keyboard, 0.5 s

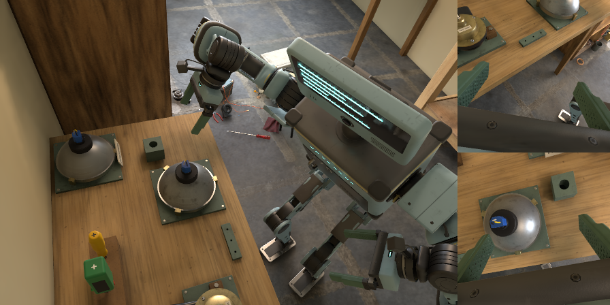R -45 708 693, -41 90 -14, -32 1 95, 110. L 328 745 316, -72 60 35, 47 5 88, 110. Base. Camera 1807, 7 78 62, 100 -9 0

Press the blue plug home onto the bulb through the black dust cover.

esc
